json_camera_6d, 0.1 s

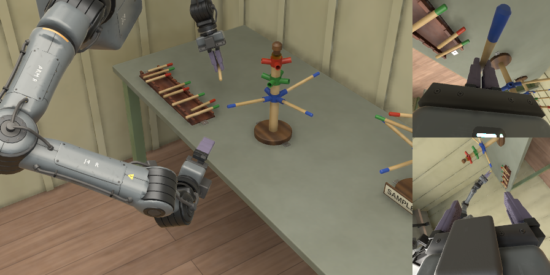R -13 55 1316, 25 -43 87, -32 81 49, 94. L 46 -249 2011, 29 93 23, 95 -25 -19, 10. Base. Camera 1156, -3 -80 -59
{"right": {"position": [-0.013, 0.055, 1.316], "rotation": [0.913, 0.402, -0.068, -0.320, 0.810, 0.492], "gripper": 0.094}, "left": {"position": [0.046, -0.249, 2.011], "rotation": [0.115, -0.278, 0.954, 0.949, -0.253, -0.188], "gripper": 0.010}, "base": [0.000, 0.000, 0.000]}

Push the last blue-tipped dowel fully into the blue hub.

{"right": {"position": [-0.013, 0.055, 1.315], "rotation": [0.913, 0.402, -0.068, -0.320, 0.810, 0.492], "gripper": 0.094}, "left": {"position": [0.097, -0.235, 1.978], "rotation": [-0.119, -0.296, 0.948, 0.905, -0.426, -0.019], "gripper": 0.000}, "base": [0.000, 0.000, 0.000]}
